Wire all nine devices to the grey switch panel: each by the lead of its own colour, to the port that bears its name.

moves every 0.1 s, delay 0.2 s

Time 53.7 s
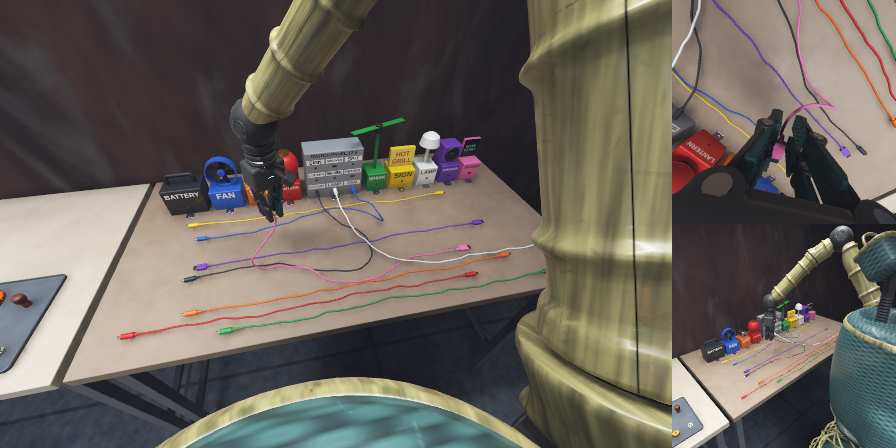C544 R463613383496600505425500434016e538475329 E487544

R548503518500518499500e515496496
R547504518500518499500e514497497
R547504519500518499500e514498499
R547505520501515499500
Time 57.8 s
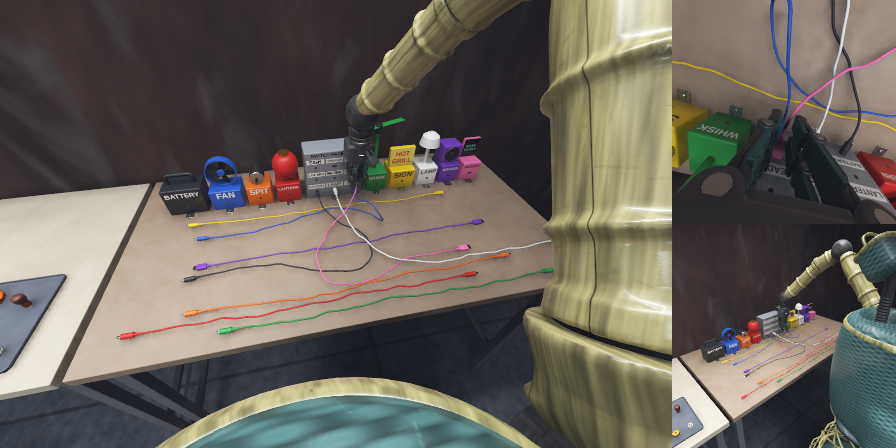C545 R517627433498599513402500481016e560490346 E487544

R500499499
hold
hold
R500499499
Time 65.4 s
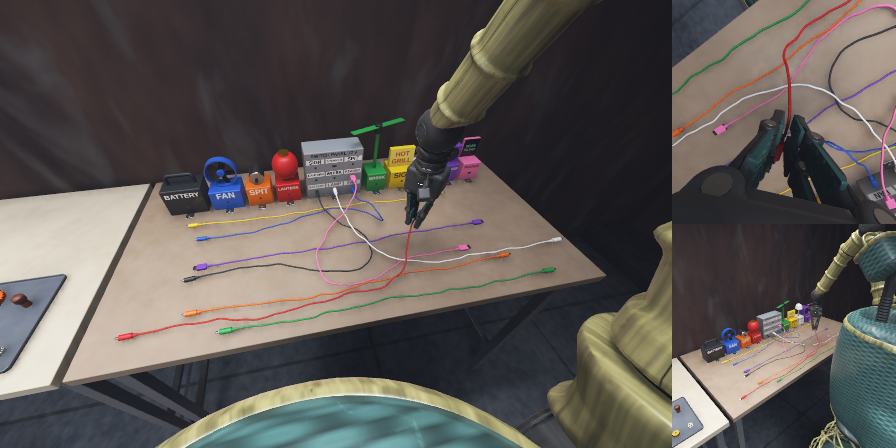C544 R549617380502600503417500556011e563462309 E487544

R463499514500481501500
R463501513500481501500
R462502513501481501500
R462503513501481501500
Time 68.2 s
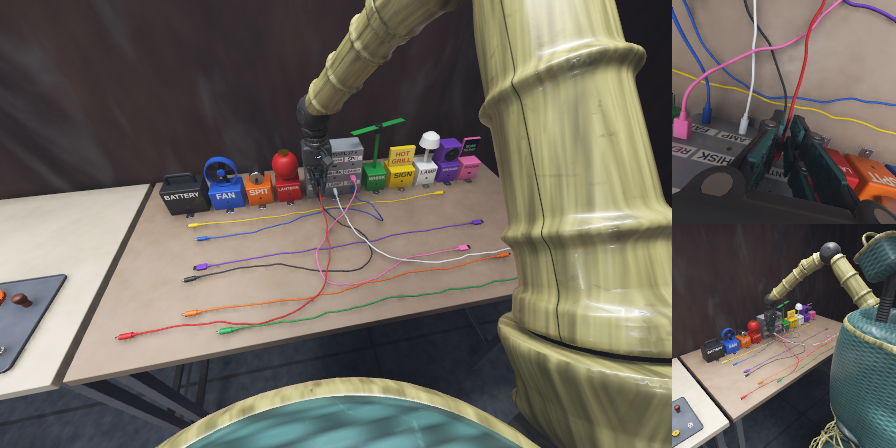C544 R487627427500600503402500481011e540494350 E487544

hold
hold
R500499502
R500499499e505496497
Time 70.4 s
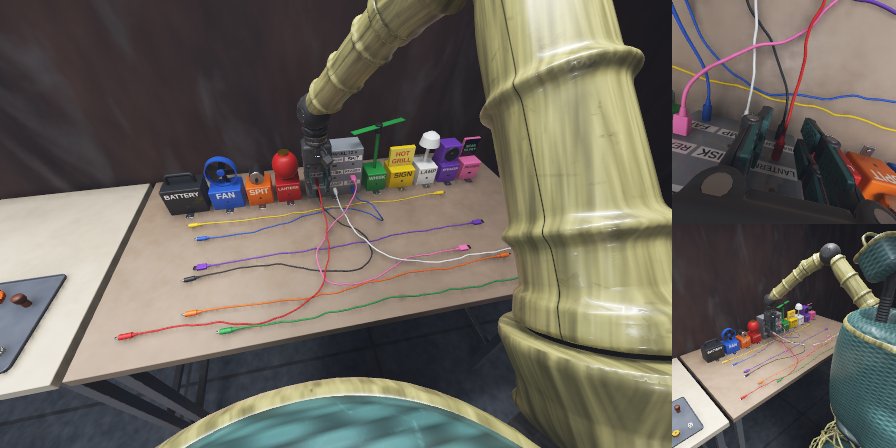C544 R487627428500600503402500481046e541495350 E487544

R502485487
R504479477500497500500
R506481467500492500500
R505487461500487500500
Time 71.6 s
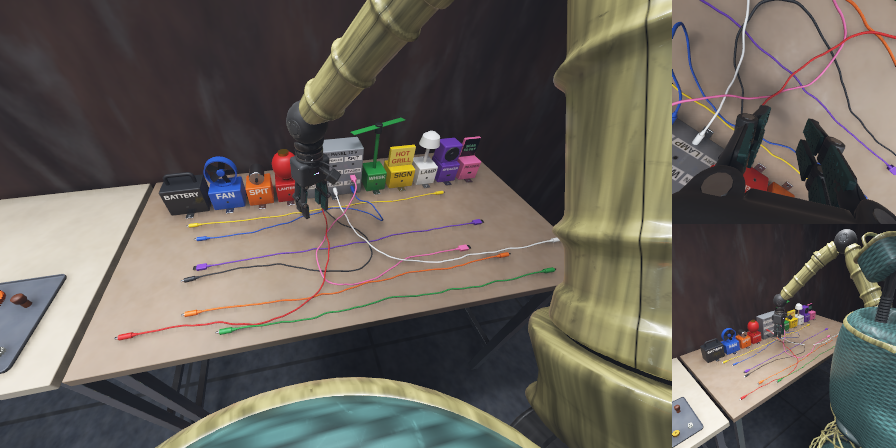C544 R484619391498600503421500439046e550478334 E487544

R480507462499482500500
R479507461500482500500
R479507461500481500500
R479507461499481500500
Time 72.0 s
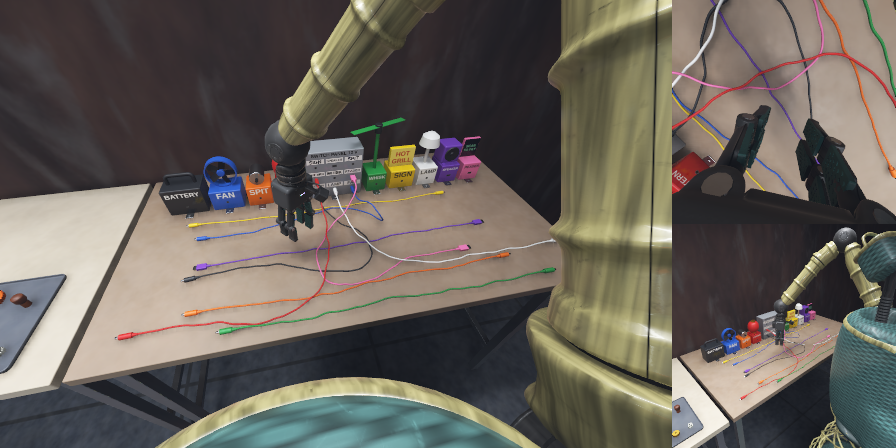C545 R475623374497600503441501419046e546477332 E487544

R480507462499482500500
R480507462500482501500e488502500
R479507461500482501500
R479507461499482500500
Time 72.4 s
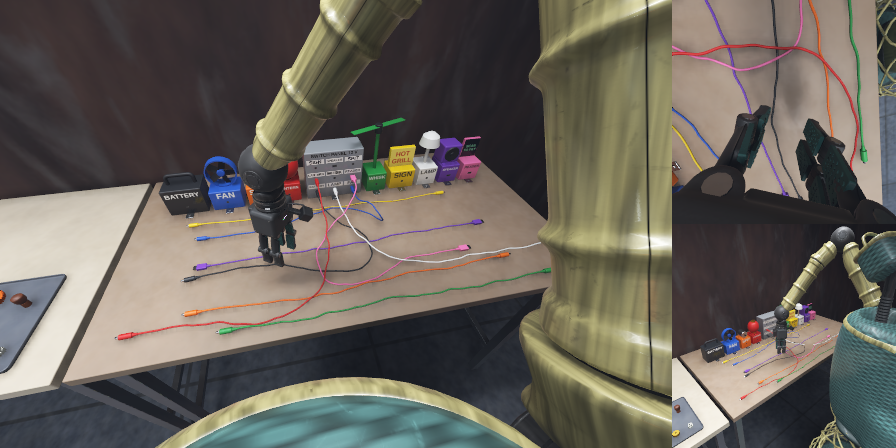C545 R466626357497600502466501406046e539476330 E487544

R479507462499481500500
R479508462500481500500
R480508462500482500500
R481507463499485500500
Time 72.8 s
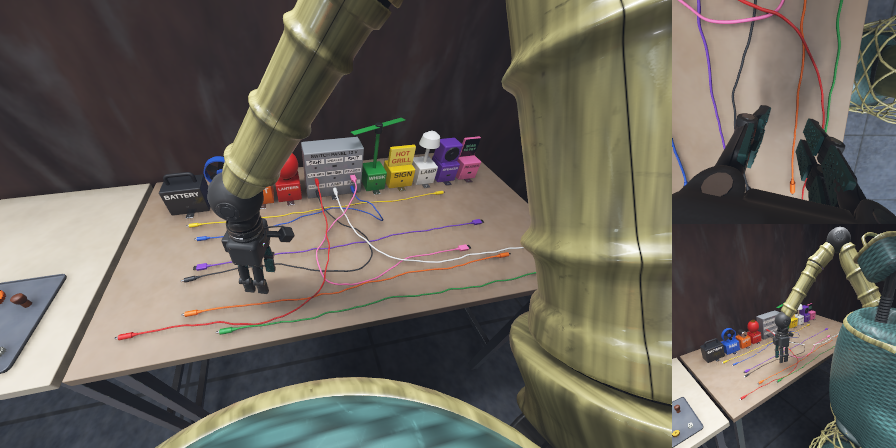C545 R457629341497600501494501400046e531477329 E487544

R482506467499488501500
R488504477499493501500
R495502489
R499500498
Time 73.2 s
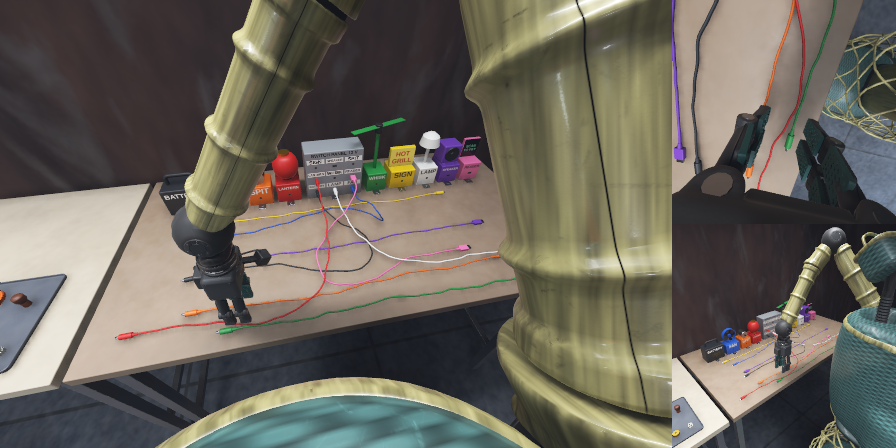C545 R448632325497600500517501401046e520477326 E487544

hold
hold
hold
R500510499501501498475e489504501
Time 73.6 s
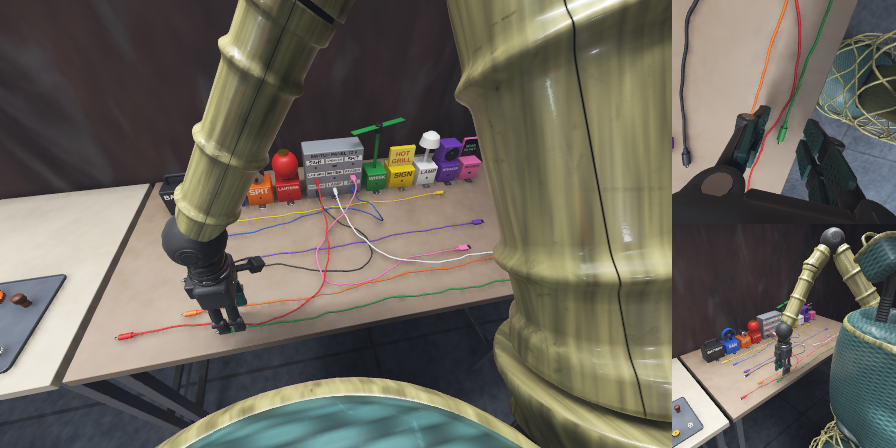C545 R447633322496600500519500402046e518478326 E487544

R500520498501501497500e476508499
R499523497
R498520498500500499500
R500515499
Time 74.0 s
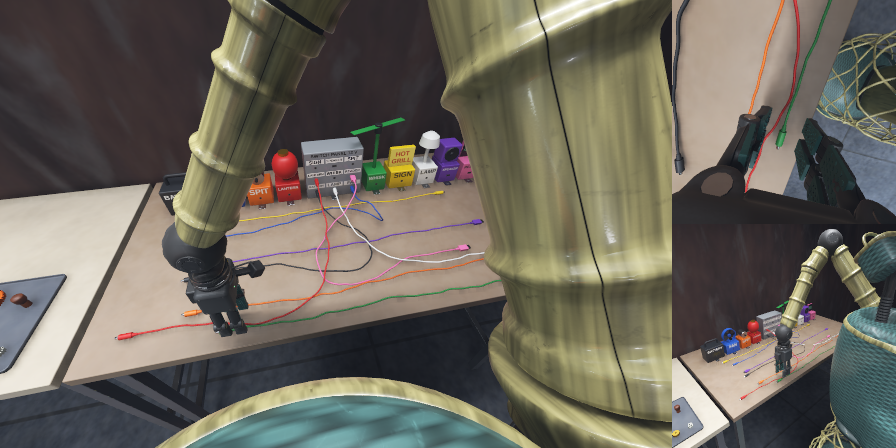C545 R447637322499600500518501402034e513480326 E487544

R501510500
R500505499
hold
hold
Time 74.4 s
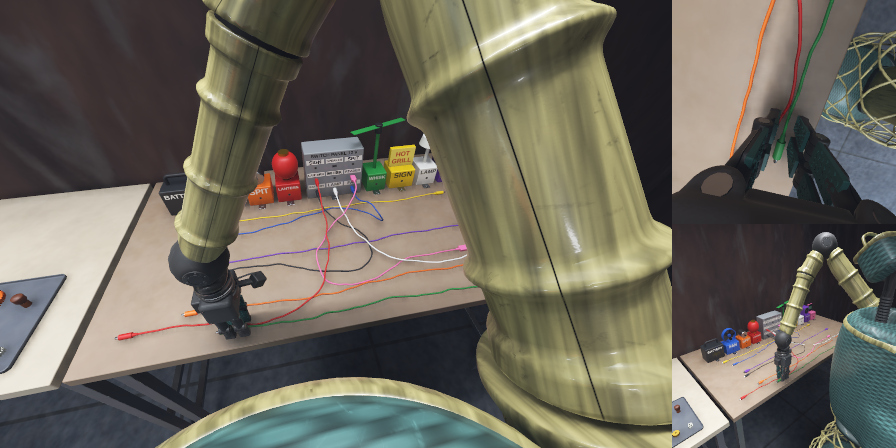C545 R447644321500600500518500402021e507483326 E487544

hold
R500501500500500499479
hold
hold
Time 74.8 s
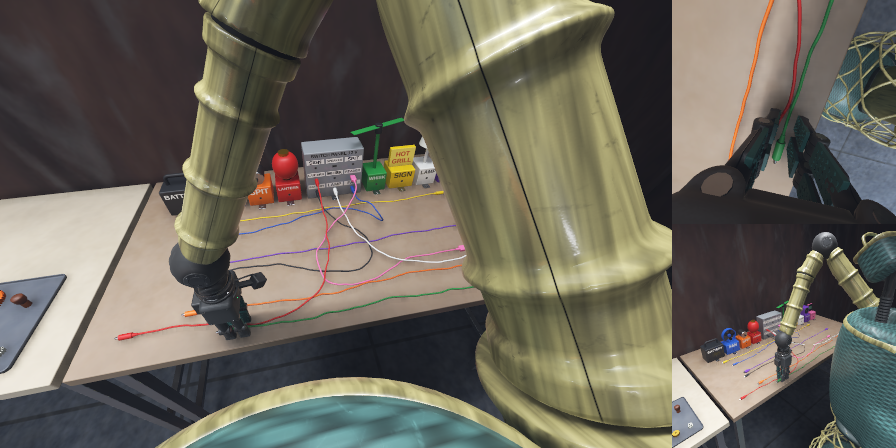C544 R446644321499600500518501402021e506482326 E487544

hold
R500498501500501500500
R502488506500503500500
R505476513500507500500
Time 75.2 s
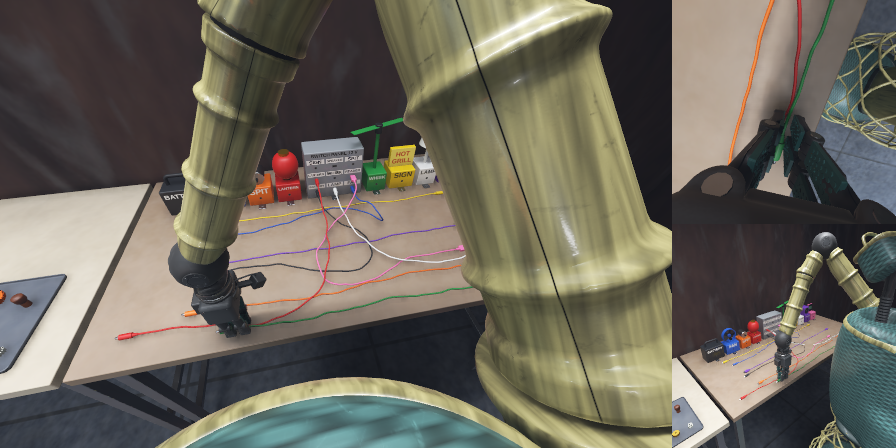C544 R446644322500600501518501402011e506483326 E487544

R509471521500512500500
R511473527500517500500
R511475530500519500500
R512477531500519500500
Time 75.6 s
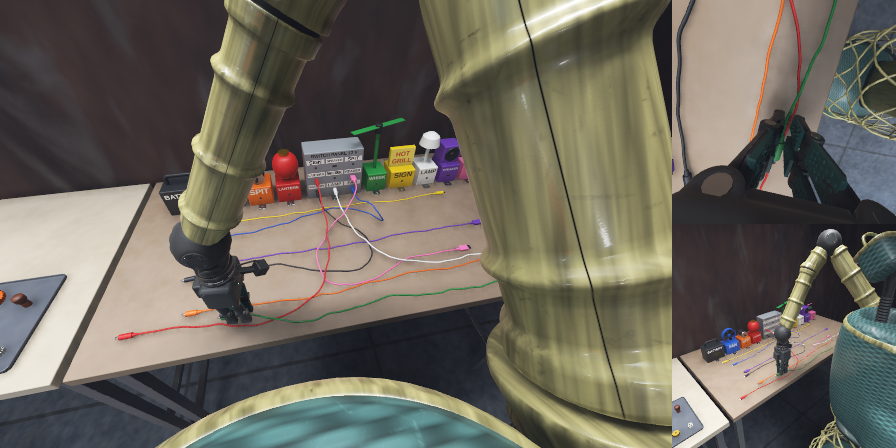C544 R449636327500600501508501400011e515479326 E487544

R514478532500519500500e528493500
R515480532500518500500e525494500
R516483532500518500500e521494498
R517485532501519499500e519495497
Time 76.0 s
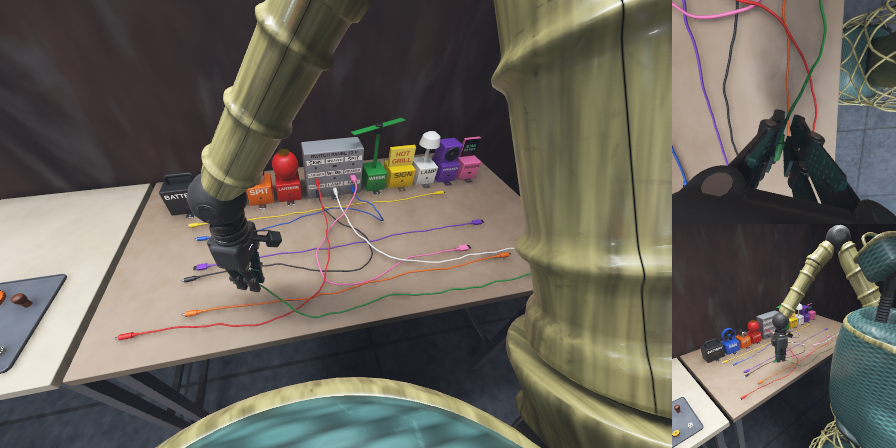C544 R454625340499600500479500402011e529475326 E487544

R520488532501519499500e517496497
R523490532500519500500e515496497
R524492532500519500500e514496498
R524494530500518500500
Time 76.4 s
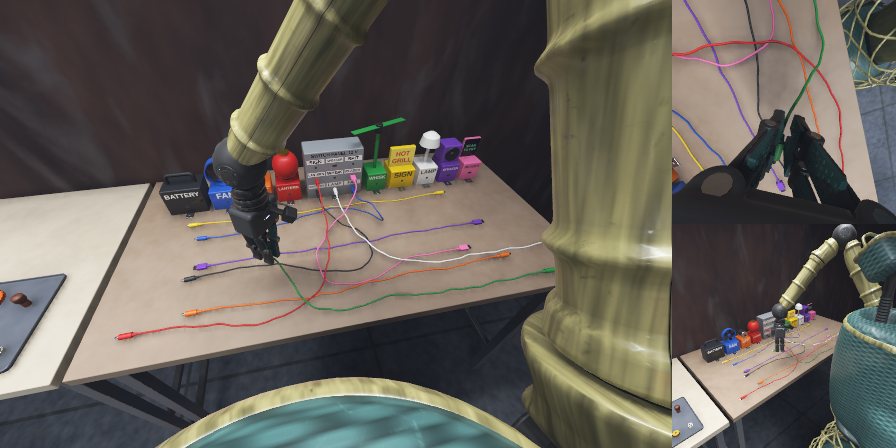C544 R462619354500600501452500412011e538473325 E487544

R525496530501518500500
R526498530501519499500
R528499530501519499500
R528500529500519500500
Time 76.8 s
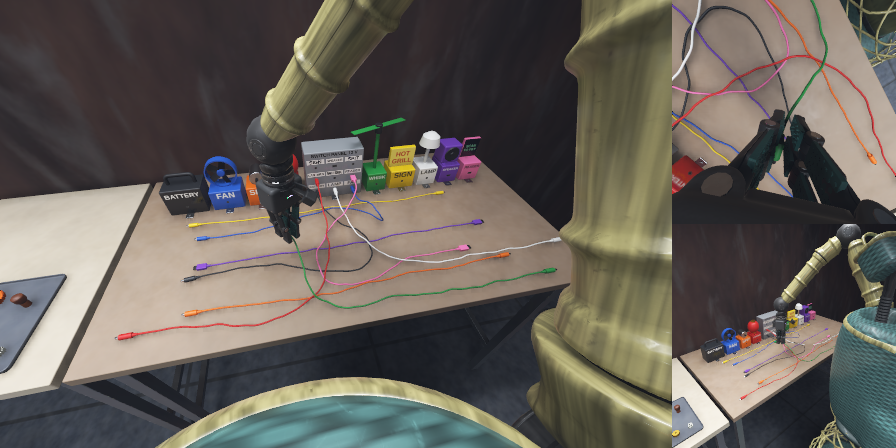C545 R473616368499600500429499429011e545472325 E487544

R528501529500518500500
R528503529501518500500e507503505
R527504529501519499500e505504505
R527504530500518499500
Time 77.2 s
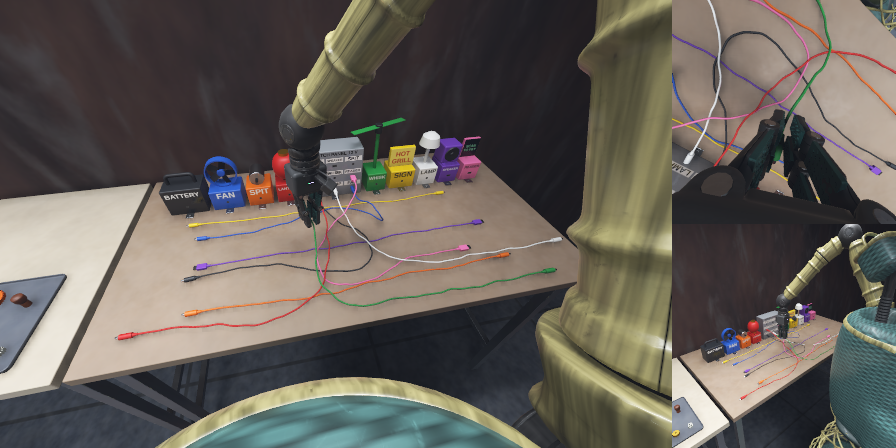C544 R486616381499600500412499452011e548472326 E487544

R527506533500514500500
R527508537501510500500
R525512540
R519515541
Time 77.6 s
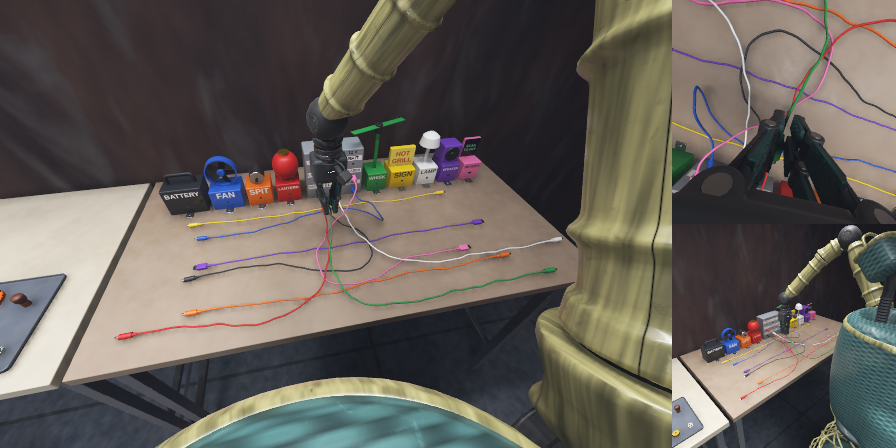C544 R498618394500600500403500476011e552475330 E487544

R510517536
R502515528
R499509515
R499502504501500500500
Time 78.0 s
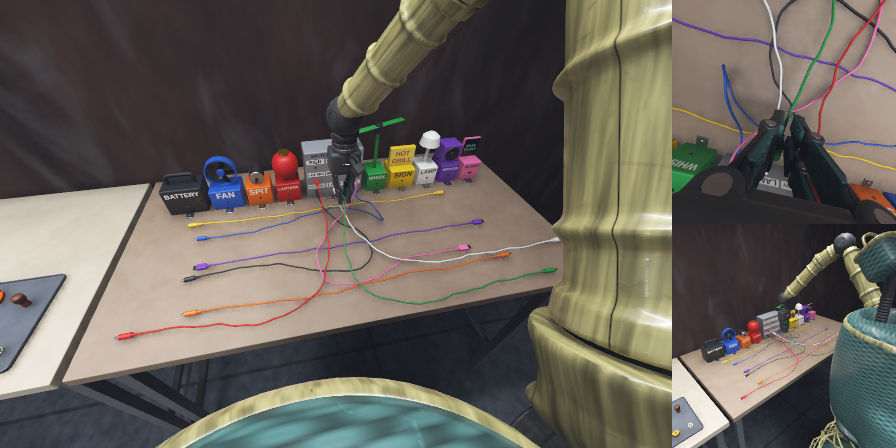C545 R506624411500600500402500480011e555483340 E487544

R499499499
hold
hold
R494500515
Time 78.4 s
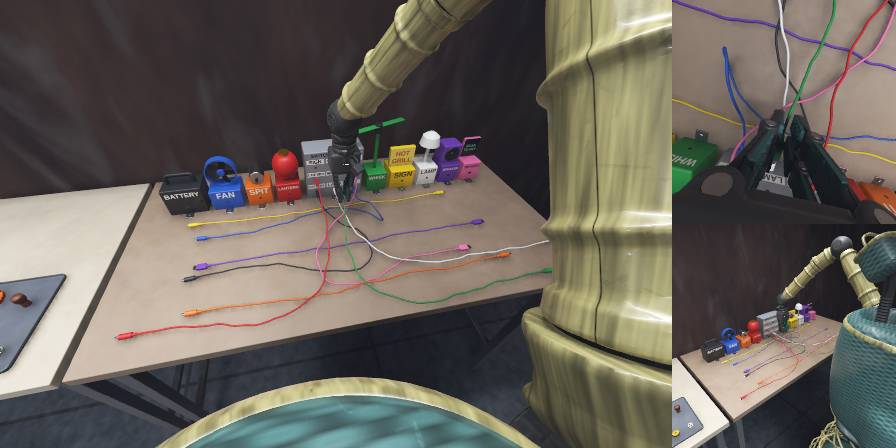C544 R506626415500600501402500480011e554486343 E487544

R489500529e496516516
R490500530
R494501522
R497499512
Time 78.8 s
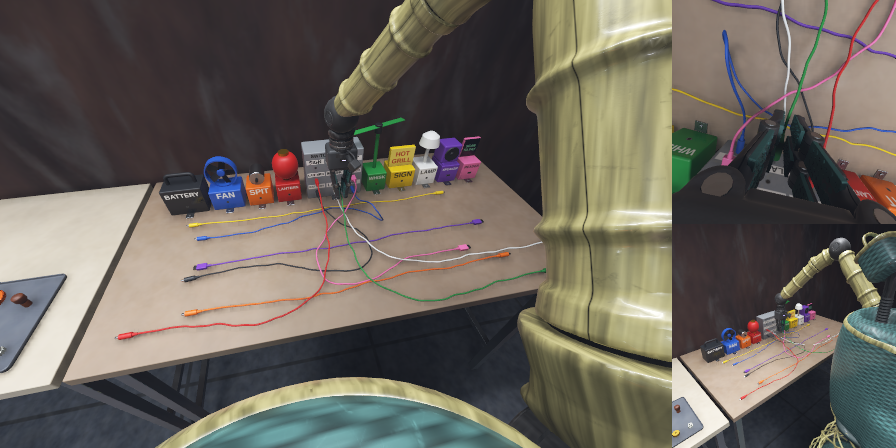C544 R504626422500600501402500480011e553489346 E487544

R498499506
R499499505
R499500504
R499500503
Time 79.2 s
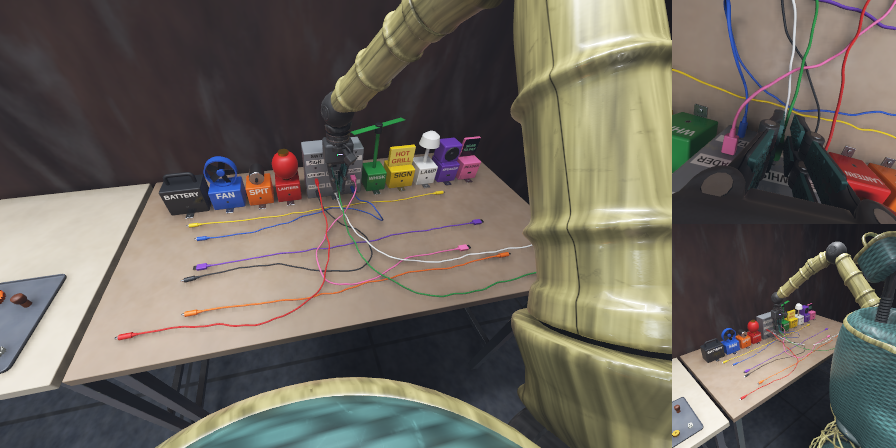C544 R502627428500600501402500480011e552493349 E487544

hold
hold
R498500504
R498499507
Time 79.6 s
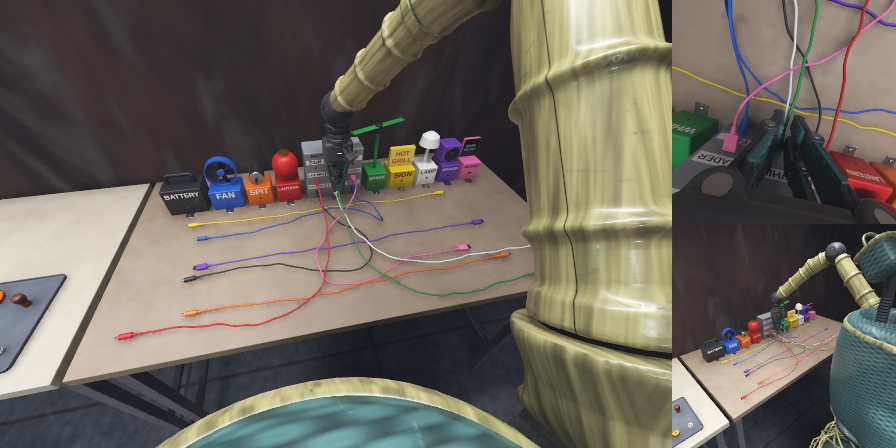C544 R502627429500600501402500480011e552494350 E487544

R497499509
R497500511
R498500509
hold
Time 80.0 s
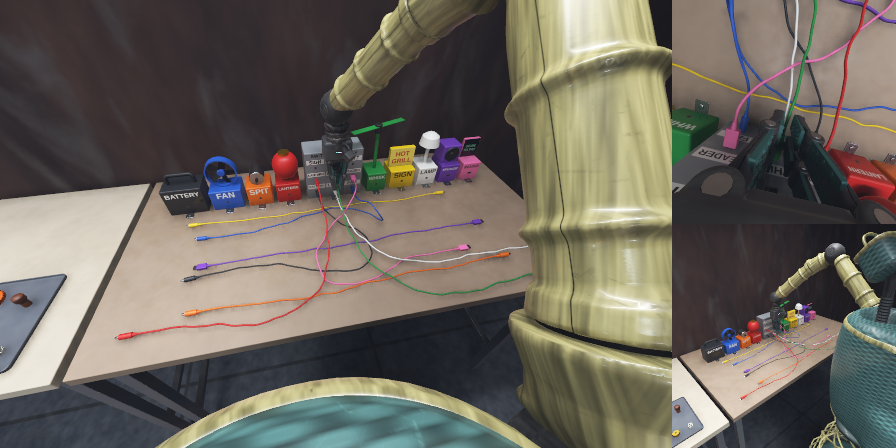C544 R502626431500600500402500481011e551495351 E487544

hold
R499499502
R500499498
R500499497
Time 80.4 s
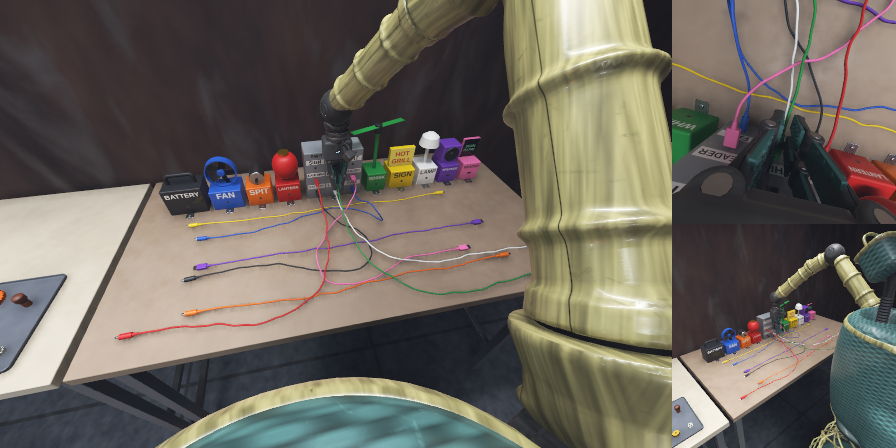C544 R502627431500600499402500481011e551496352 E487544

hold
R499499498500500500500
hold
R500499499
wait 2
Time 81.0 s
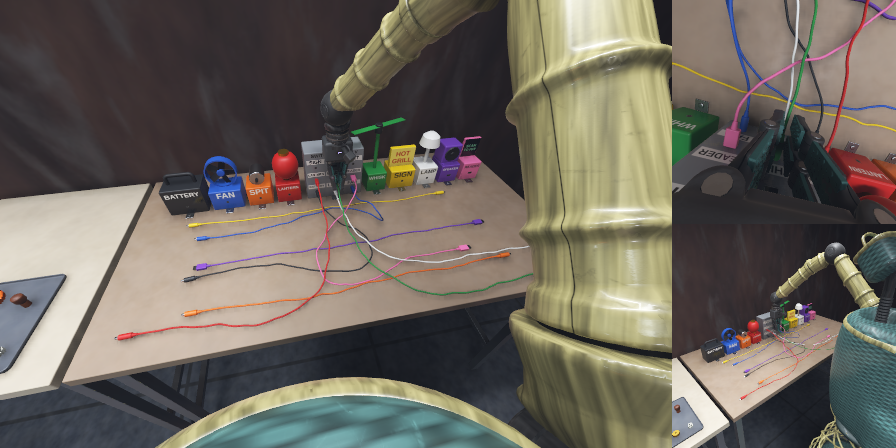C545 R502627431500600501402500481011e551494350 E487544

hold
R500499499500500500535
hold
R500499498
hold
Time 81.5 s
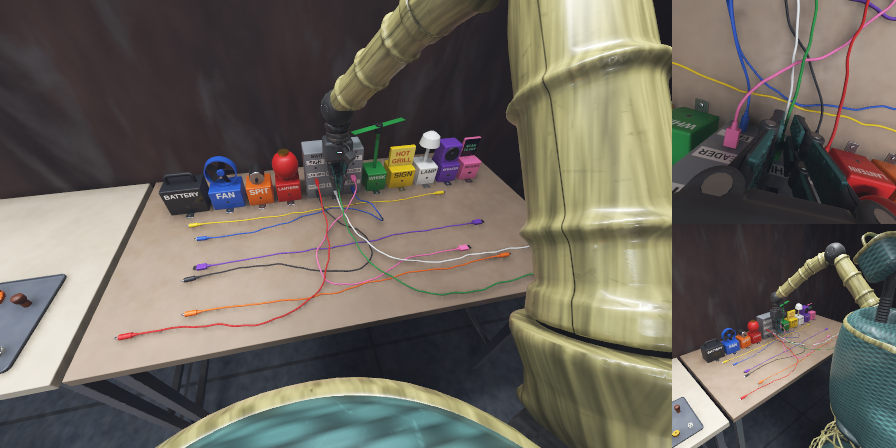C545 R502627431500600501402500480011e551494350 E487544

R499499499
R501492494
R503483485
R505478472500497500500
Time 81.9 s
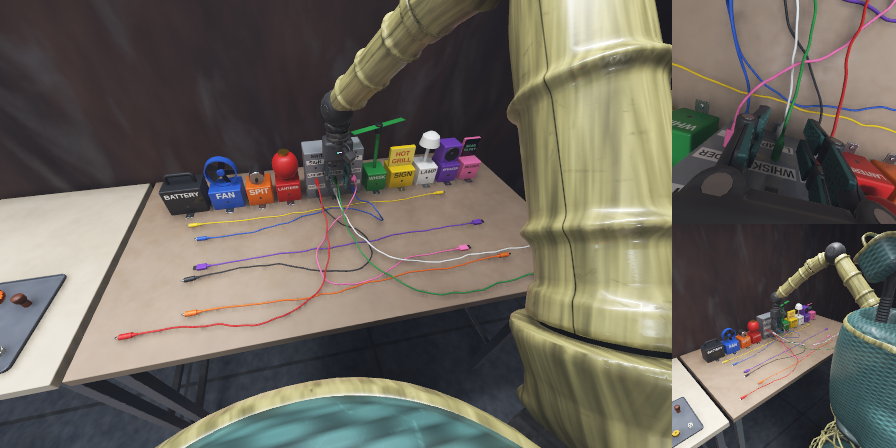C545 R502626430500600501402500481046e551494350 E487544

R506481460500492500500
R500488453500487500500
R489495451500483500500e509482480
R477501454500481499500e500489488
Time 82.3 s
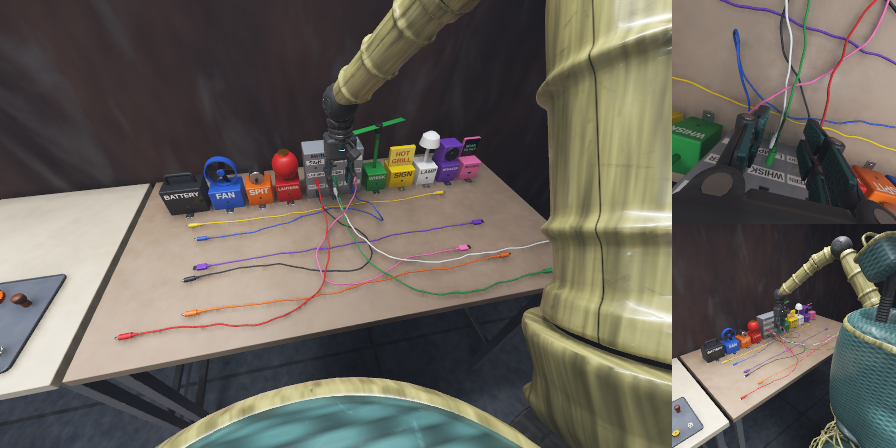C544 R504619419500600502403500475046e555485341 E487544

R468505459499481500500e491494493
R462508464499481500500e484499498
R459509467500481500500e482502501
R456509472500481500500e479505505
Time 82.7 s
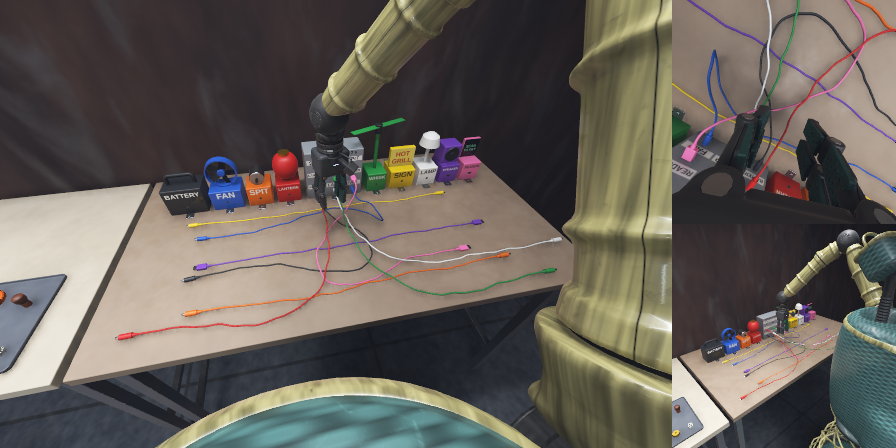C544 R495619399499600502413500450046e555479335 E487544

R453510478499481501500e476508509
R450510486499481501500e475513513
R449509493500481501500e474517515
R448507501500481501500e475521518
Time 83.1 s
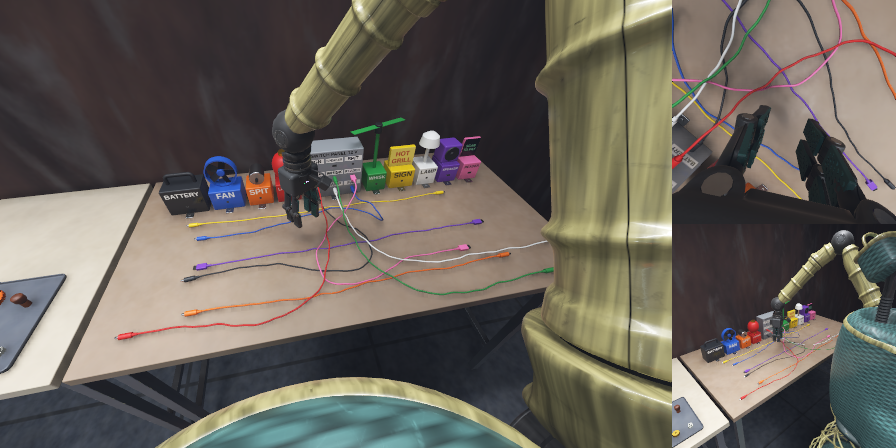C544 R476623387499600502431501427046e545480336 E487544

R448506507500481501500e475524520
R448507512500481501500e475527521
R449507514500481501500e476529520
R450506515501481501500e475530519
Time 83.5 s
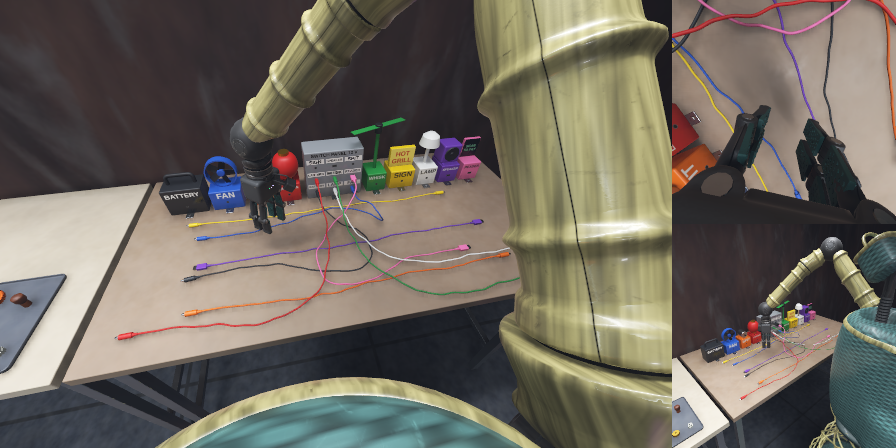C544 R453626387498600501455500411046e533489344 E487544

R450505516501481501500
R449505515501481501500
R449506515500481501500
R449506515500481501500
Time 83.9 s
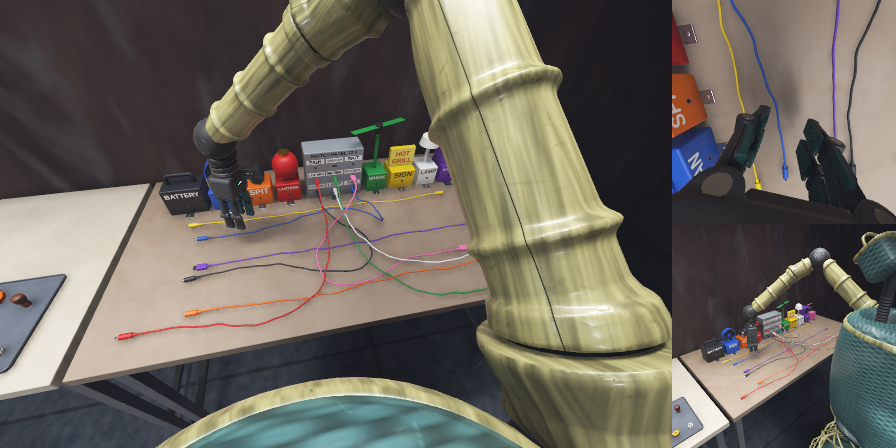C544 R431628393498600501483500401046e522502352 E487544

R451506515501482501500
R456505513501486501500e471533507
R462505511501490501500e474530504
R477503508
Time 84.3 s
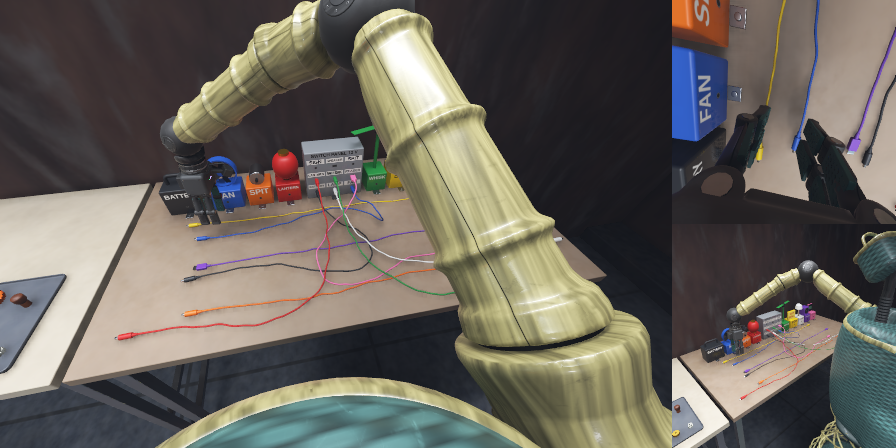C545 R409631400497600499511500401046e508517357 E487544

R492501503
hold
hold
R500500500500500500500
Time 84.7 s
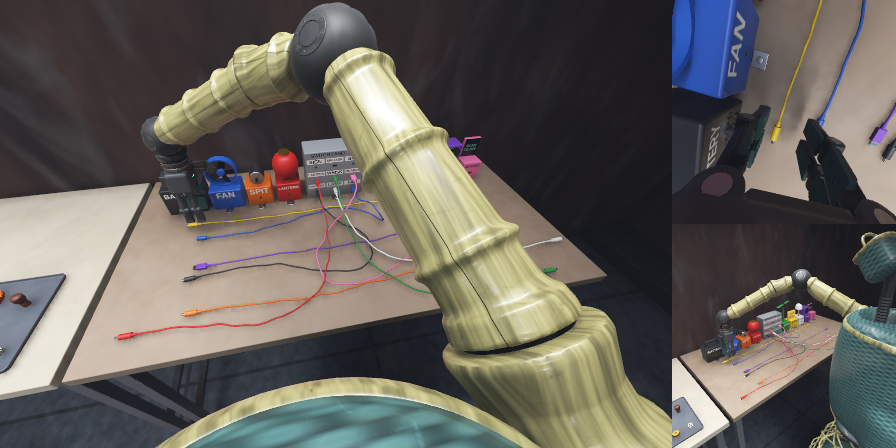C545 R399632403497600500520500402046e500526358 E487544

hold
R500503500500500500478
R499513503500501500500
R497522504
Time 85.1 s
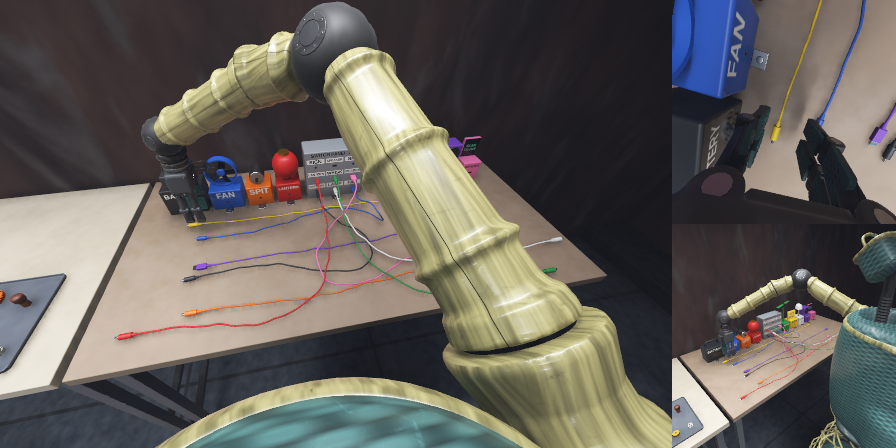C545 R399632403497600500520500402046e500526358 E487544

R497524503500501500500
R498520502
R500515500
R500510500
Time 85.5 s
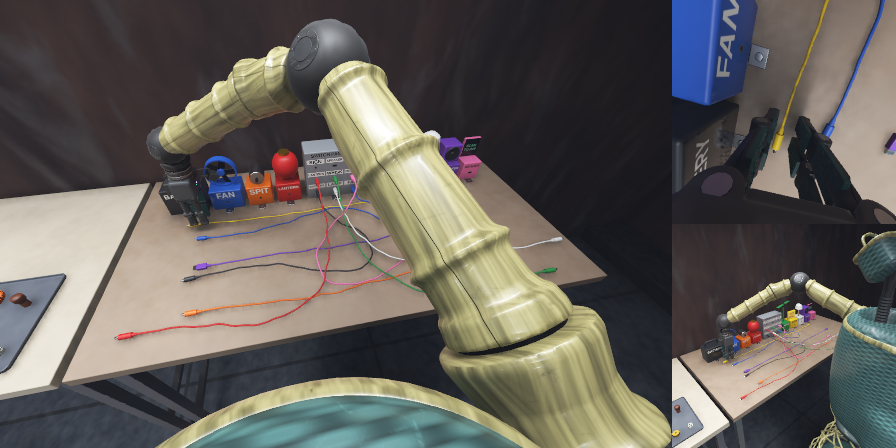C545 R398640404497600499519500402024e498530359 E487544

hold
hold
R500501500500500500476
hold
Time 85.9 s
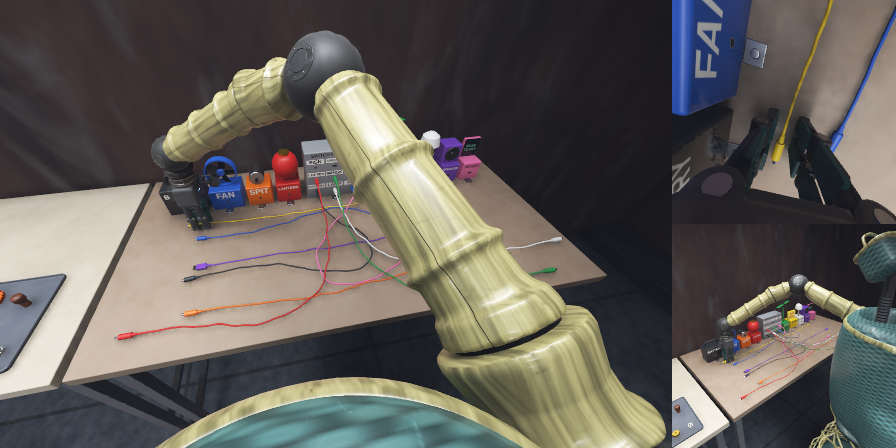C544 R398644405497600500519500402024e497533360 E487544

hold
hold
R502495499500502500500
R507483496500505500500
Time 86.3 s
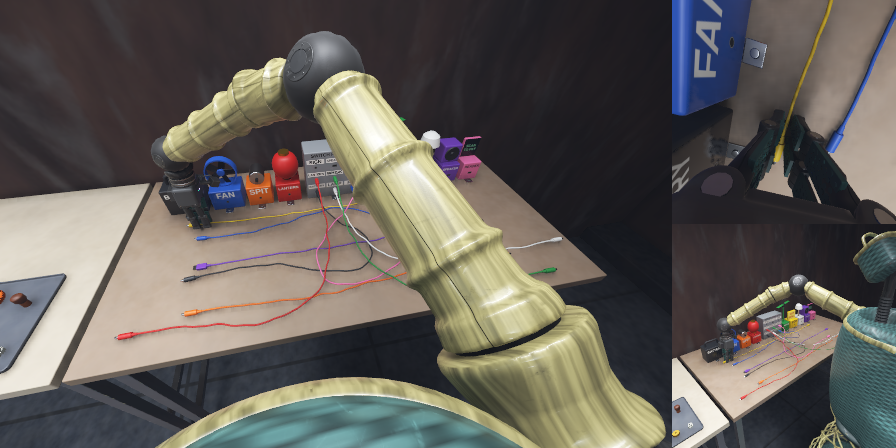C544 R398644405497600500519500402011e496533360 E487544

R513472493500509500500e514473495
R519468491500514500500e519467493
R523470492500518500500e520465491
R524472496500519500500
